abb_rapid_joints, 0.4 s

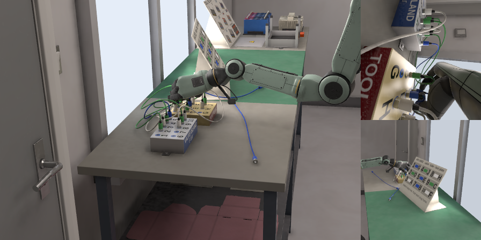R joints 14 9 92 22 -35 -86, 733 -135 67, 63 -54 -55, 70 70 12, 0, tips 19 44 129, 24 69 132, 8 54 76, -14 52 67. Torso joints 733. Base. Camera 274 1637 673, 23 -91 -35, -97 -23 -4
MoveAbsJ [14.0,8.7,91.7,22.3,-34.6,-86.2], vmax, fine, tool0;
g_MoveTo 0.0;
Set_thumb [19.2,43.8,128.9];
Set_index [24.2,68.8,132.1];
Set_middle [8.0,54.2,75.8];
Set_ring [-13.6,52.0,67.5];
Set_torso [733.1];
Set_base [0.0,0.0,0.0];

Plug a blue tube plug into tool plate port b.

MoveAbsJ [14.1,8.5,90.1,23.5,-33.4,-87.6], vmax, fine, tool0;
g_MoveTo 0.3;
Set_thumb [24.8,61.6,118.9];
Set_index [28.3,49.8,120.0];
Set_middle [8.0,54.2,75.9];
Set_ring [-13.6,52.0,67.6];
